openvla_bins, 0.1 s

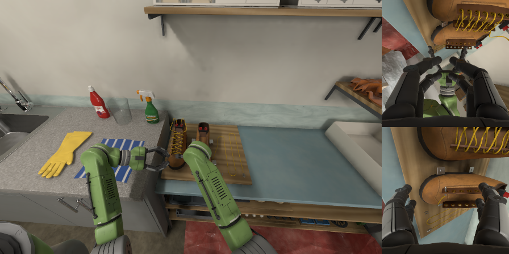R 31 155 721, 4 25 97, 1 -97 25, 126, tips 18 -74 146, 18 74 146, -18 74 147, -18 -74 146. L -114 141 633, 84 15 53, 2 -97 24, 14, tips 18 15 147, 18 -15 147, -18 -15 147, -18 15 147. Base. Camera 725, 1 -74 -67

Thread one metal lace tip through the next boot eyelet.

128 128 128 128 127 123 254 128 132 128 128 126 128 128 127 128 128 130 128 128 128 128 128 128 128 29 128 128 128 128 128 128 128 128 128 128 128 128 128 128 128
